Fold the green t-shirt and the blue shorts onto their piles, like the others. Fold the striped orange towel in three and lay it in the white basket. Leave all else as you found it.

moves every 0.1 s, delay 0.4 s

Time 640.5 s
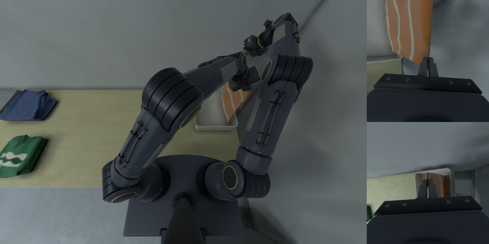C562 R582613415466584542593538500004e571560318 L582613354565573521574433500004e495547284 E500562

R487513498 L487513498
R486514498499499499500 L485514498
R485513498 L485513498
R483512499499499500500 L483513499499500501500
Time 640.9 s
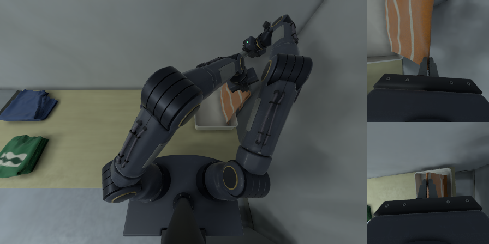C562 R580616415466584542593538500004e570560318 L580616354565573521574433500004e494546285 E500562

R483511499 L483511499
R483511499e489501504 L483511499500500501500
R482511498499500500500 L483511499
R482511498 L482512499500500501500
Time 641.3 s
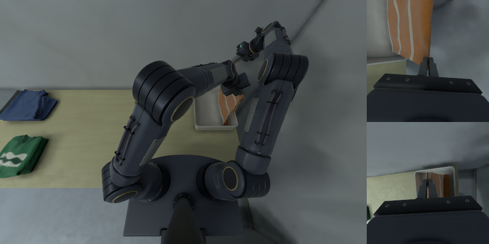C562 R574622415466585540593537500004e568560318 L574622354565573521575433500004e491545287 E500562

R483512498 L482512499
R484513499500499500500 L484513498500500502500
R484512499 L485513499500500502500
R484513499 L484514499500500502500
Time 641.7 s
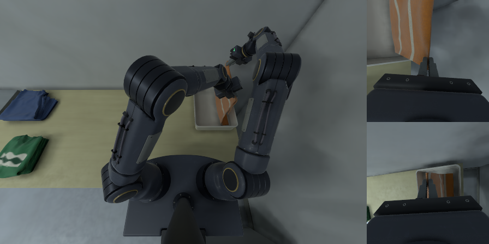C562 R567627415466585539593538500004e563559319 L567627354564574521576434500004e487544289 E500562

R485512499500500500500 L484513499500499502500
R485513498 L485513498500499502500
R485513498 L485514498500500502500
R485514499499499500500 L484514499500500502500e497502507
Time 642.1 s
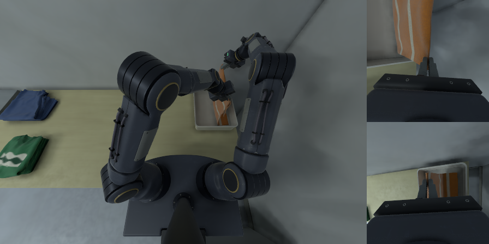C562 R561633415465585539593538500004e561560320 L561633354562576521577437500004e484544292 E500562

R484514499 L484514499e497503507
R485513499 L485514499500500502500e496503507
R485513498500500499500 L485514499500500502500e496503508
R485514498 L485513499500500503500e497503507
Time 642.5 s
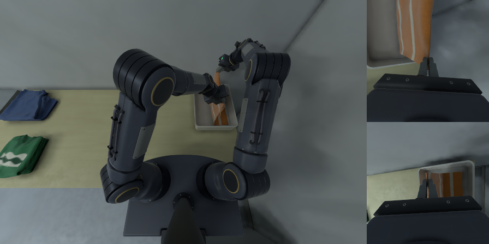C562 R555640415465586538593538500004e558561321 L555640354560577521579439500004e482544294 E500562

R485514499 L485514499500500503500e498503507
R485514499499499499500 L485514499500500503500
R485513499 L485515499500499503500
R486513499 L485514499500500503500
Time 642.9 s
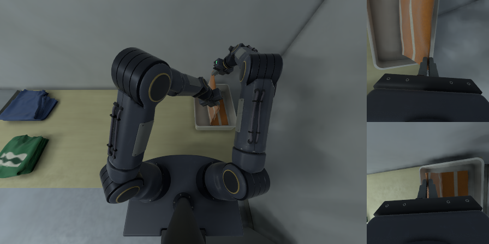C562 R549646415466586537593537500004e555563323 L549646354558579521581441500004e480545297 E500562

R485514498500500499500 L485514499500500503500
R485514498499500499500 L485514498500500503500
R486513499499499499500 L485514498500500503500
R486513499 L486514499500500503500
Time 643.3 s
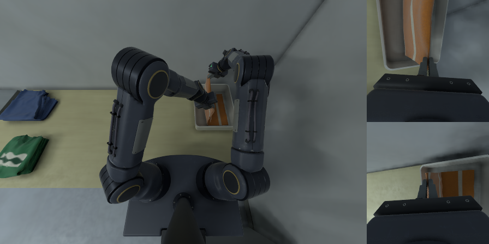C562 R543652415466587536593536500004e552565324 L543652354554581521583445500004e478546300 E500562

R486513499500500499500 L487514499500500503500
R488511499500500499500 L488512499
R492507499 L491508499500500502500
R496503499
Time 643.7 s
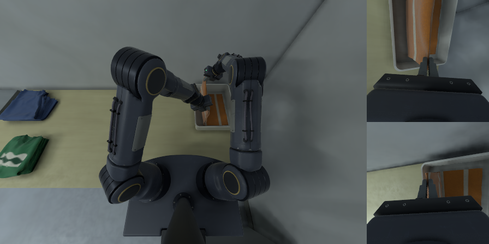C562 R538658415467588535594535500004e549568326 L537658354551583521585448500004e477548303 E500562

hold
L499499499
hold
hold
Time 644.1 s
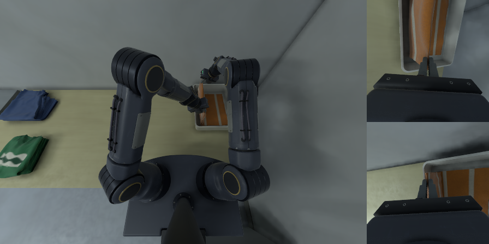C563 R534662415468588534594534500004e547570327 L534662354549585521587450500004e476549305 E500562

hold
hold
R500499500
hold
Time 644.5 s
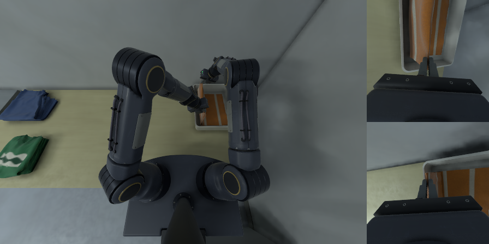C562 R534662415468588534594534500004e547570327 L534662354549585521587450500004e476549305 E500562

R500499499
hold
hold
hold
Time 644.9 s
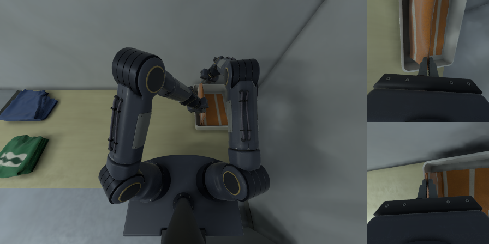C562 R534662415468588534594534500004e547570327 L534662354549585521587450500004e476549305 E500562

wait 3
Le494502504
Le487503509
Le485504510
Le486504510
hold
Le489504508
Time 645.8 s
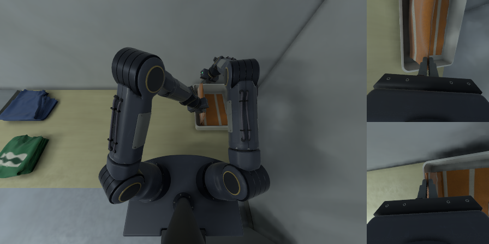C562 R534662415468588535594534500004e547570327 L534662354549585521587450500004e473550307 E500562

hold
Le489505508
hold
Le490505508
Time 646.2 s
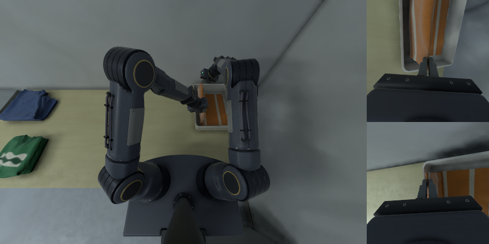C562 R534662415468588534594534500004e547570327 L534662354549585521587450500004e468551310 E500562

hold
R501500499 L501500499e493505507
R504501499500500499500 L505501499e499505505
R508503499 L508503499e506505503
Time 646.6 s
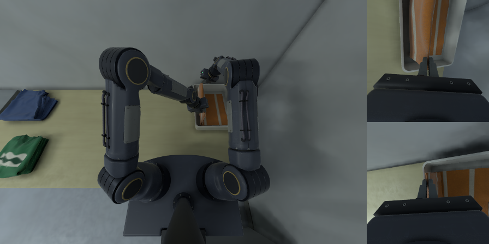C562 R534662415468588534594534500004e547570327 L534662354549585521587450500004e464552312 E500562

R512505499500500499500 L511506499e512506502
R514507499500499498500 L513507499
R513507499500499497500 L513508499
R513508499500500497500 L513508500
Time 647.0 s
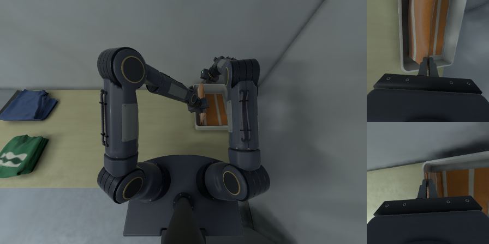C562 R535663415468588534594534500004e548570327 L535663354549585521587450500004e464554314 E500562

R513509499500500497500 L512509499500500501500
R512510499500500496500 L512509499500499502500
R512509499500500496500 L512510498
R511509499500500497500 L512510499501500501500
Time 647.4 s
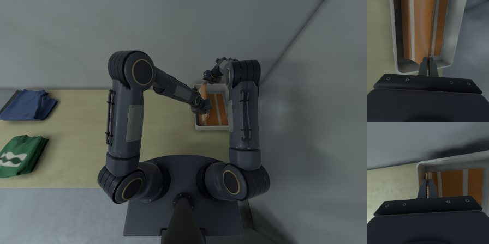C562 R541666415471589534595531500004e549572328 L541666354549585521587450500004e469557315 E500562

R512510499501500497500 L511510499501500501500
R511510499501500497500 L511510499500500502500
R512510498500500496500 L511510499500500503500
R511510499499500496500 L511510499500500504500
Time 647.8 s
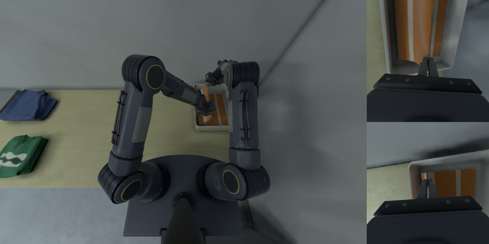C562 R546670415475591534596527500004e550575330 L546670354547586521588452500004e477560315 E500562

R511510499500500496500 L511510499500500504500
R511510499500500497500 L511510499500500504500
R511510499500500497500 L511510499500500503500
R511510499500500497500 L511510499500500503500
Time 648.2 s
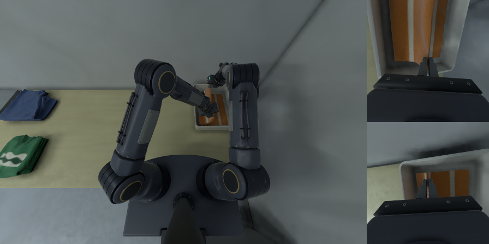C562 R551675415479592534597522500004e551577331 L551675354544587521589455500004e485563314 E500562

R511510499500500496500e498510504 L510510499501500503500
R511509499500500496500e497510504 L511510499501500504500
R510509499500500497500e500511505 L511510499500500503500
R511510499499500497500e501511503 L511510499500500503500
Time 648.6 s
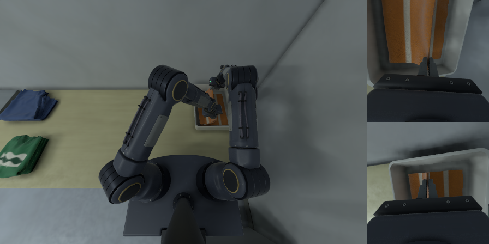C562 R556679415483593533598518500004e552581332 L556679354540589520591459500004e492567312 E500562

R512510499499500496500e501512504 L510510499500500504500
R511509499500500496500e501510503 L511509499500500504500
R511509499500500496500e501510503 L511509499500500504500
R511509499500500497500e502511503 L511510499501500504500
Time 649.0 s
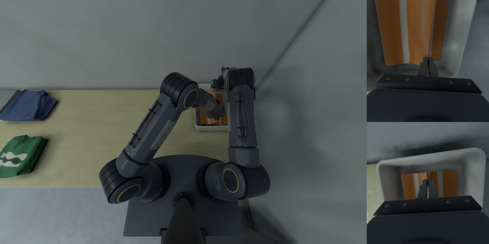C562 R561684415487593533599514500004e552584334 L561684354535591521593464500004e500572310 E500562

R511509499500500497500e502511503 L511509499501500505500
R512509499501500496500e502511504 L511509499500500505500
R511509499501500496500e501510503 L511509500500500505500
R511509499500500496500e501511503 L511509499500500505500
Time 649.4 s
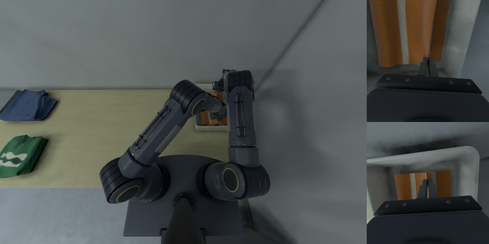C562 R566689415491594532600509500004e553588335 L566689354530593520595469500004e506578307 E500562

R511509499500500496500e501512503 L512509499500500505500
R510507499500500497500e501510502 L510507499500500504500
R508505499500500497500 L507506499501500504500
R505502499 L504502499
